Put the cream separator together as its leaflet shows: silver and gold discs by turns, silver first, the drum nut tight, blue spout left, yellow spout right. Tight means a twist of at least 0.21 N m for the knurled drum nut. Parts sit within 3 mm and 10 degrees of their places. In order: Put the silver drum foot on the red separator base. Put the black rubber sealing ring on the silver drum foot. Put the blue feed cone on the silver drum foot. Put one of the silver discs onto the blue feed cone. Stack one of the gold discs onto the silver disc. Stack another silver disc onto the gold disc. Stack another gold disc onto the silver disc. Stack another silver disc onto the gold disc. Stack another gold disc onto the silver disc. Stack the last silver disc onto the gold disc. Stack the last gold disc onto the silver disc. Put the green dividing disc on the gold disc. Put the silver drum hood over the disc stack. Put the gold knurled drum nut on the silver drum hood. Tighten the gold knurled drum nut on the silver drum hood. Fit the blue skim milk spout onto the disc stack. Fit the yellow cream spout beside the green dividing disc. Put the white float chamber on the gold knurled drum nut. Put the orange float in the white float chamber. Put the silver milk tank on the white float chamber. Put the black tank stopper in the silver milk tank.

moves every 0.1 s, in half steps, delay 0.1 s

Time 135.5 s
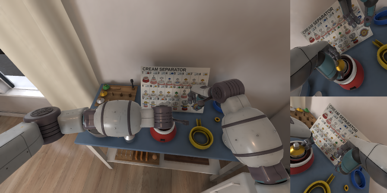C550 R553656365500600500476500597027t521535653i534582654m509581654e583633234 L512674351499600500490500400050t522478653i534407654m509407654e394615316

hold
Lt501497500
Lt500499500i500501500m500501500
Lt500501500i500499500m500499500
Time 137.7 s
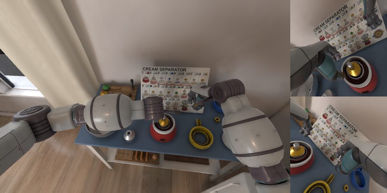C550 R553656365500600500475500597027t521535653i534582654m509581654e583633234 L496666360499600501504501400058t521481653i534403654m509403654e382612317

L407512552500476500500e440502496
L409510553500476500500e443500493
L409510553500478500500e446500492
L409510553502478501500e448498492
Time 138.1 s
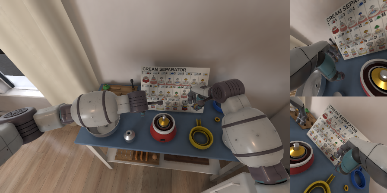C550 R553656365500600500476500597027t521535653i534582654m509581654e583633234 L476668371499600500522501402058t521481653i534403654m509403654e369612316

L407512552502476501500e451500492
L409510553502476501500e453498491
L409510553500476500500e455498490
L409510553500476500500e458496490
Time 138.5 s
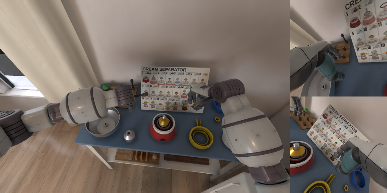C550 R553656365500600500476500597027t521535653i534582654m509581654e583633234 L456671382499600500539501408058t521481653i534403654m509403654e359612313

L409510553502478501500e460496491
L409510553502478501500e463496491
L410510552500476500500e465496491
L407508552502476501500e470494492
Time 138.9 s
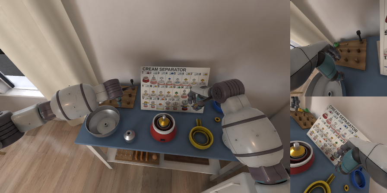C550 R553656365500600500476500597027t521535653i534582654m509581654e583633234 L438673391499600500552501415058t521481653i534403654m509403654e353611312

L409510553502478501500e473494492
L409512553503478500500e475494492
L409512553503476500500e480494496
L410514549500476500500e484496497
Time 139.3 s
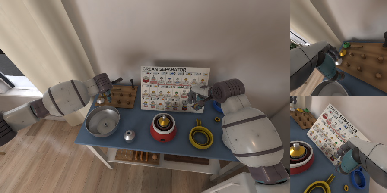C550 R553656365500600500476500597027t521535653i534582654m509581654e583633234 L416675404499600501568501426058t521481653i534403654m509403654e346609310

L424526542500480500500e493502496
L444536534502484501500e501506496
L467542519
L486538507502498501500
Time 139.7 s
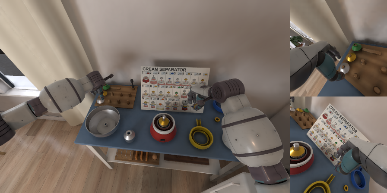C550 R553656365500600500476500597027t521535653i534582654m509581654e583633234 L402683411499600500576501435058t521481653i534403654m509403654e346611309

L499520502
L501508498
hold
hold
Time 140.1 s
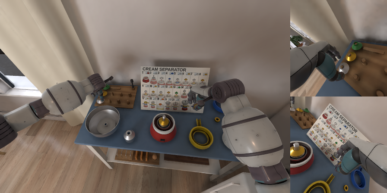C550 R553656365500600500476500597027t521535653i534582654m509581654e583633234 L402685411499600501576502435058t521481653i534403654m509403654e346612309

hold
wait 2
L499512502
L500524503
L502536501
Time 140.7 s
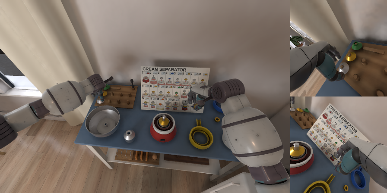C550 R553656365500600500476500597027t521535653i534582654m509581654e583633234 L402686411499600501576502435058t521481653i534403654m509403654e346612309

L500538503
L502536501
L502530501e508506499
L500516500e503500500
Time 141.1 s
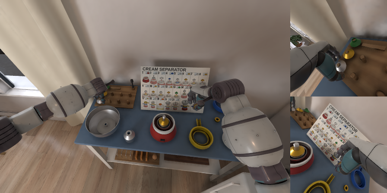C550 R553656365500600500476500597027t521535653i534582654m509581654e583633234 L402695412499600501576501435058t521481653i534403654m509403654e350616308

hold
hold
hold
hold
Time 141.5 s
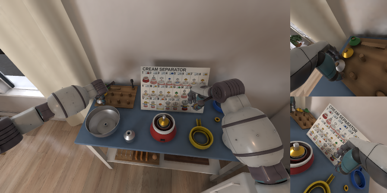C550 R553656365500600500476500597027t521535653i534582654m509581654e583633234 L402696412499600501576502435058t521481653i534403654m509403654e350616308

hold
L500500500
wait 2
Lt500495500i499503500m500503500
Lt500494500i499505500m500505500
Lm500505500
Lt500501500i500500501m500505500
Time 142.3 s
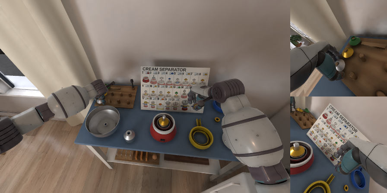C550 R553656365500600500476500597027t521535653i534582654m509581654e583633234 L402696412499600501576502435052t522478653i533406654m509405654e350616308

Lt500497500i500501500m500500499
hold
L500492500t500495500m500500499
L500476500m500501500
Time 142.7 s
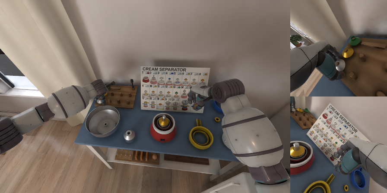C550 R553656365500600500476500597027t521535653i534582654m509581654e583633234 L402696412499600501576502435051t521477653i533406655m509407654e350616308

L502450501i500502500
L504424498m500502500
L520416489500504500500e481468510
L545424473500512500500e485472511
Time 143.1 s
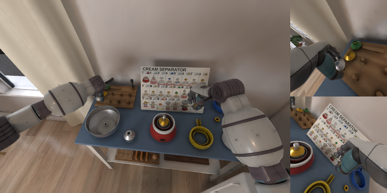C550 R553656365500600500475500597027t521535653i534582654m509581654e583633234 L402686412499600501576502435050t521476654i534406655m509407654e347613309

L570446460497518500500e496484507
L585468452497522500500e510496506
L592480450500522500500e516502506
L594484447500524500500e522504506
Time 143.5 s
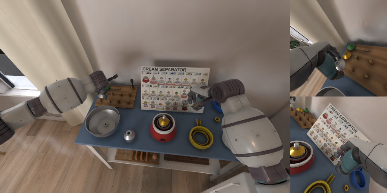C550 R553656365500600500476500597027t521535653i534582654m509581654e583633234 L418673403499600502566502425050t521477654i534406655m509407654e346609310

L593486445497524500500e525504508
L591482447497524500500e529500509
L591486447498522499500e532504509
L591484447500522500500e533502510
